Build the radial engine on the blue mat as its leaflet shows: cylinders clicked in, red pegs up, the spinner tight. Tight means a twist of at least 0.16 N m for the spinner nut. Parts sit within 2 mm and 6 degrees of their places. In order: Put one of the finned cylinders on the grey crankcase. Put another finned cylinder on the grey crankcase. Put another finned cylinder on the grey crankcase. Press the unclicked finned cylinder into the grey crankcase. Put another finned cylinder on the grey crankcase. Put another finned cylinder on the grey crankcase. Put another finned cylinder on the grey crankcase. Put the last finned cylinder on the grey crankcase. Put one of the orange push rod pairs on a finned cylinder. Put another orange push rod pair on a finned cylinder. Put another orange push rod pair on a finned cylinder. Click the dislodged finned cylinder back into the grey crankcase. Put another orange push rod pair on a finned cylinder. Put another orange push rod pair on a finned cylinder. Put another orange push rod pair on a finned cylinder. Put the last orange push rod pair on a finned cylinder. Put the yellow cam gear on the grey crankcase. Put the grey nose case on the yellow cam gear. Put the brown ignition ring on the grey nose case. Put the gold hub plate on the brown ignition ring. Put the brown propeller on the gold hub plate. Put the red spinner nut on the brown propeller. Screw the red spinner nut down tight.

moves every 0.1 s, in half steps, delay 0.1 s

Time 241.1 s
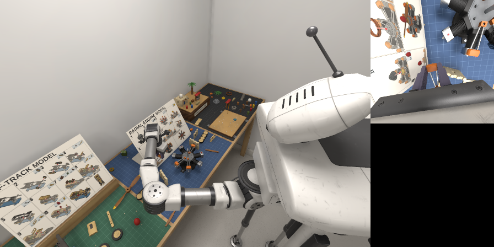C540 R459711432501600509594502466026e467651339

R592488571501414497500
R589490570502412499500
R575496559500424500500
R558506543500440500500
R531516523501466502500
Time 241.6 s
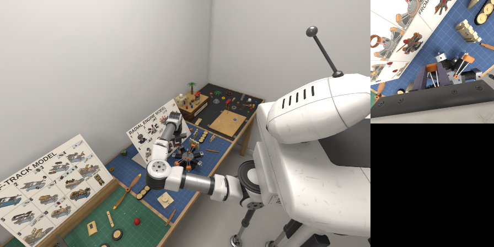C540 R482709450496599509593500538026e469644357

R510522506500488500500
R503516501
hold
hold
hold
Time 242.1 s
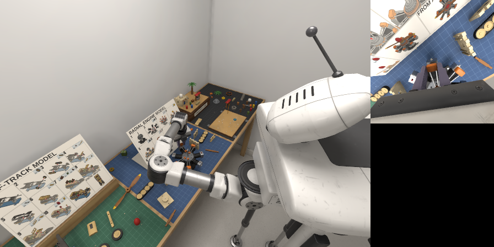C540 R484712452495599509588500547026e469645359

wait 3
R500506500
R501512497499502498500
R502510499
R500506500
hold
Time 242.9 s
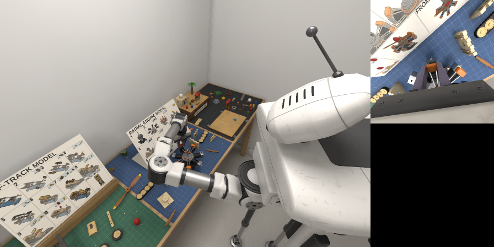C540 R485714452496600508589500546026e469646359

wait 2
R500500500
R500502500
hold
R500504500
hold
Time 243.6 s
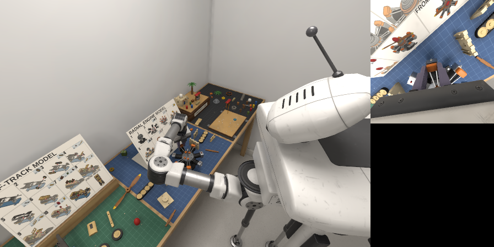C540 R484715452496600509589500546026e469646359

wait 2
R500502500
hold
R500504500
hold
R500502500
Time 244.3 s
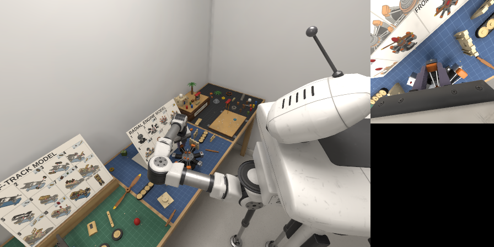C540 R484716452496600508589500546026e469647359

R500502500
hold
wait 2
R500500500500500500512
hold
hold
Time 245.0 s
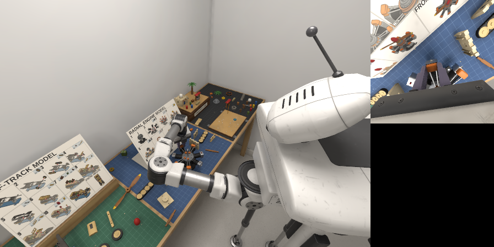C540 R484716452496600509589500546026e469647359

hold
hold
hold
R500492500
R502480499
R502466499
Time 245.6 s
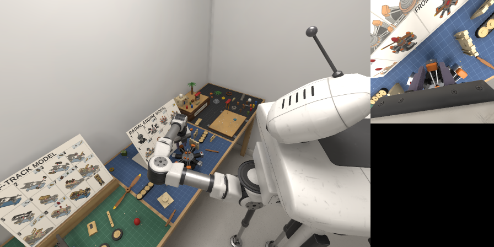C540 R485714452496600509589500546038e469646359

R499454498497500499500
R499460498492500497500
R501482497488500494500
R503498496488500494500
hold
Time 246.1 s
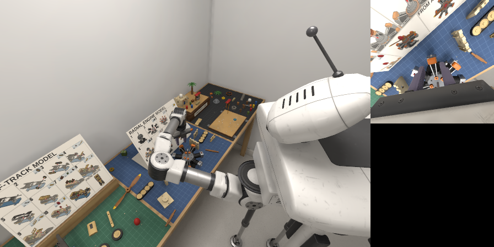C540 R485707451499600502589500546038e470642361

hold
hold
hold
B499498500
B498494499
B498491497
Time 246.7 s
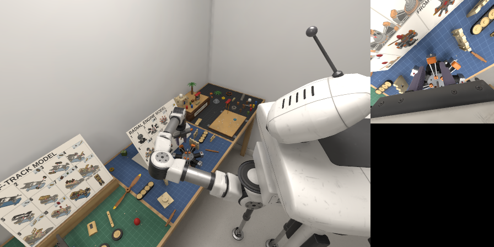C540 R486707452499600501589500546038e471642363

B497488496
B497485496
B496482495
B495479494
B494476494
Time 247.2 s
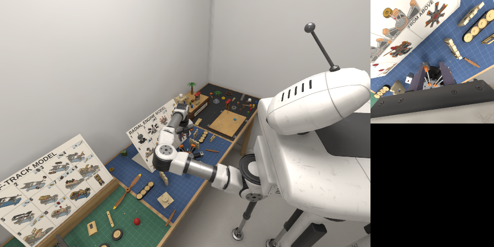C540 R491707463499600501590500544038e474642374

B494474493
B494472492
B493469491
B492467491
B491465491
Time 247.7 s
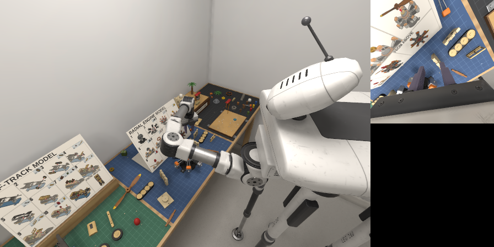C540 R501707484499600501591500541038e481642393

B491463490
B491461489
B491460489
B490459488
R500500500 B490458488
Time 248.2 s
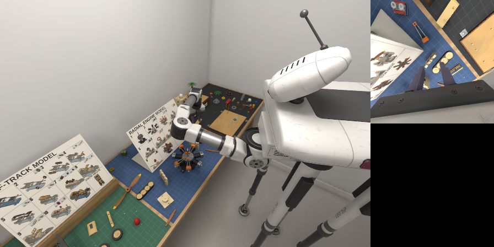C540 R514707507499600501592500538038e491642419

B489457488
B489455488
B489455488
B489455487
B489455487
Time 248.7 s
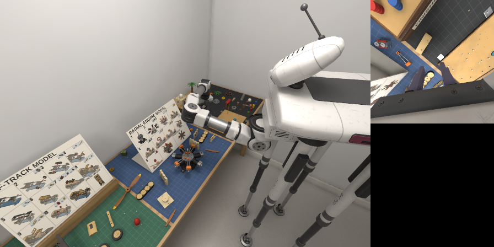C540 R531707535499600501594500534038e504642448

B489455487
B490455488
B490455488
B490456488
B489457488
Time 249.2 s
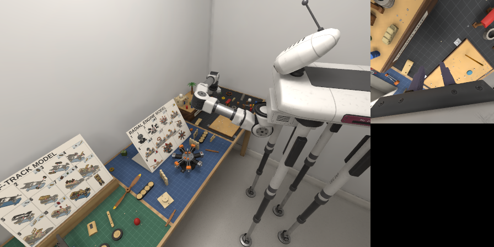C540 R549707562499600501596500529038e518642477

B490459488
B490460489
B491461489
B491462490
B492465490
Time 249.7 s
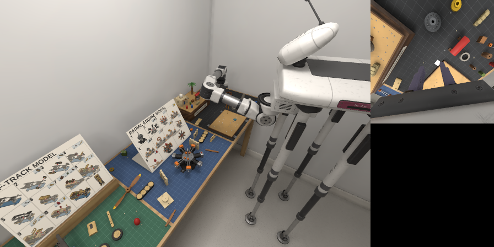C540 R566707586499600501597500525038e532642502

B492467491
B493469491
B493471492
B494474493
B494476494
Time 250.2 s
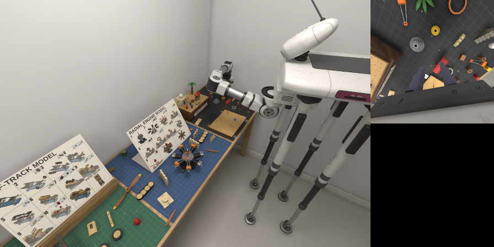C540 R580707603499600501598500522038e543642520

B495479494
B496481495
B496484496
B497488496
B498491497
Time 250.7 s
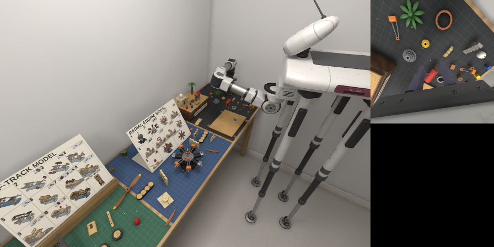C540 R589707614499600501598500520038e550642531

B499494498
B499496499
hold
hold
hold
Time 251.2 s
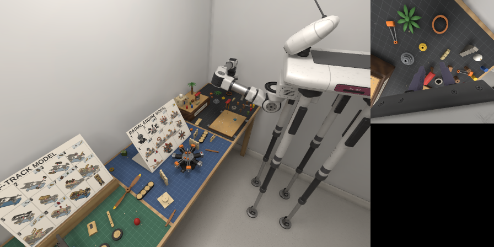C540 R590707615499600501598500520038e551642533

R484506512500502500529
R466512525500504500500
R441520545500508500500
R419528562500512500500
R405534571499514499500
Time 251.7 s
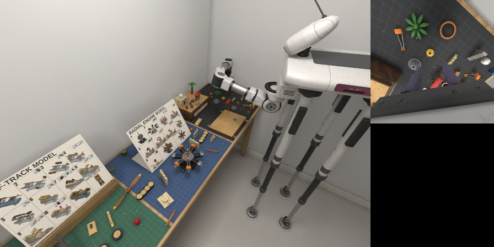C540 R577710624500600501599500514063e552647537

R404534573500514500500
R411532566500514500500
R426526555500512500500
R447518540501508501500
R468512524501504501500
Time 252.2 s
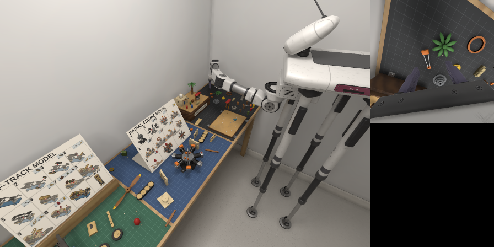C540 R556717640500600500600500503067e560655550

R484506512
hold
hold
hold
hold
hold
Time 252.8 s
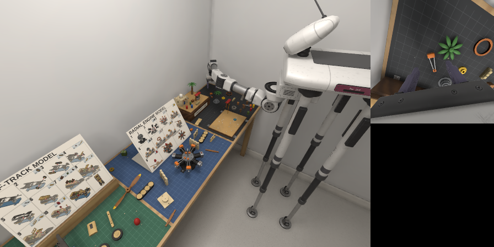C540 R554718641500600501600500503067e561656551

hold
hold
hold
R501500501
hold
hold
hold
R500500500500500500494
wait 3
R500500500500500500494
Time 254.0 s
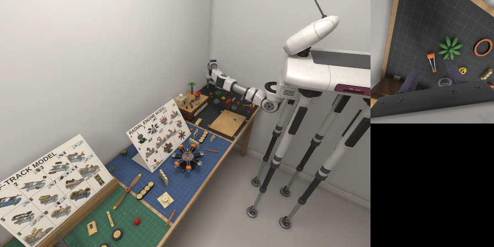C540 R554718642500600501600500503061e561656551

hold
R500500500500500500494
hold
R500500500500500500494
hold
